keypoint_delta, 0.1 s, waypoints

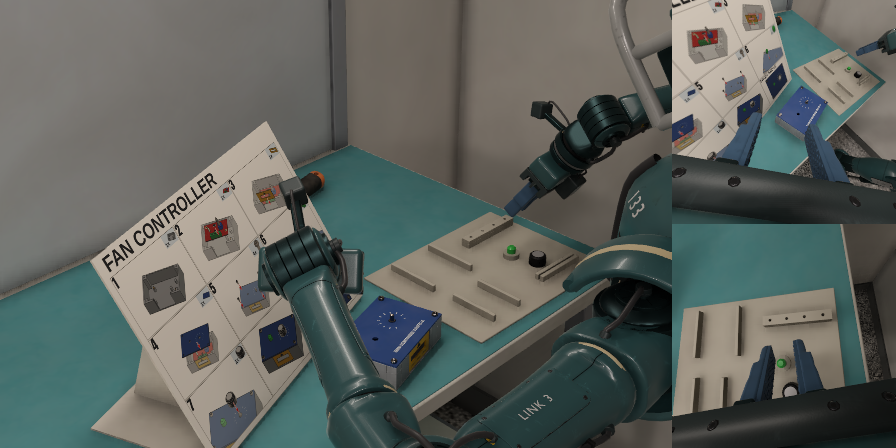R 268 845 1539, -50 81 30, 62 9 78, 22. L -33 699 1109, 6 58 81, 100 0 -8, 50. Base. Camera 1783, -1 49 87, 100 2 0

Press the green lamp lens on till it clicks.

R526512483488495478468488490 L500499501502501499502501500 B500500500
